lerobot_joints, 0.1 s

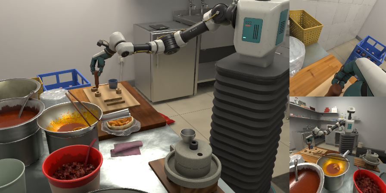R joints 17 54 76 18 -75 86, 449 -689 174, 29 0 -96, 2 -100 0, 21, tips 15 27 124, 23 63 125, 6 63 125, -10 41 59, -21 40 53. Torso joints 389. Base. Camera 1405 527 719, -68 -61 -41, -67 75 -1
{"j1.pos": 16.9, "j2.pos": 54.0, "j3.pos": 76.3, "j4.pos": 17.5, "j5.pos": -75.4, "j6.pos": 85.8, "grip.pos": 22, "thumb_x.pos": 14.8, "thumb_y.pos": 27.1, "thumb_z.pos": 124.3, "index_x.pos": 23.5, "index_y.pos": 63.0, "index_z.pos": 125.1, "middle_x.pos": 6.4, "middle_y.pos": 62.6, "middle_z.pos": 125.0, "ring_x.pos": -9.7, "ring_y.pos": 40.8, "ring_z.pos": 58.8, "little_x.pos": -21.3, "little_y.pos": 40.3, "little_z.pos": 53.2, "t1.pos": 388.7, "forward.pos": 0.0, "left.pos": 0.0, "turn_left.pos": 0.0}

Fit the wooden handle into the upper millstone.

{"j1.pos": 17.6, "j2.pos": 58.2, "j3.pos": 82.2, "j4.pos": 21.8, "j5.pos": -81.0, "j6.pos": 85.6, "grip.pos": 6, "thumb_x.pos": 15.9, "thumb_y.pos": 34.2, "thumb_z.pos": 122.6, "index_x.pos": 23.0, "index_y.pos": 59.8, "index_z.pos": 124.4, "middle_x.pos": 6.3, "middle_y.pos": 59.6, "middle_z.pos": 123.9, "ring_x.pos": -9.7, "ring_y.pos": 41.6, "ring_z.pos": 57.9, "little_x.pos": -21.0, "little_y.pos": 40.8, "little_z.pos": 52.8, "t1.pos": 388.7, "forward.pos": 0.0, "left.pos": 0.0, "turn_left.pos": 0.0}
